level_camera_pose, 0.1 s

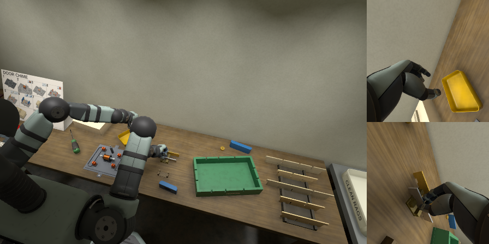R -68 934 610, 36 93 -9, 23 0 97, 1, tips 13 31 105, 21 45 106, 5 45 106, -8 34 56. L -257 823 751, -26 96 14, -45 1 -89, 25, tips 12 -13 105, 13 -65 106, 5 -37 62, -8 -34 55. Base. Camera 972, 3 72 69, 100 -5 0
R483734402536593491523500597001t500500500i500500500m500500500r500500500 L436706438474596514455501411025t500500500i500500500m500500500r500500500 B500500500

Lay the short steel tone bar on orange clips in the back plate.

R483728402536593491523500597000t502516493i498493496m500494495r500500497
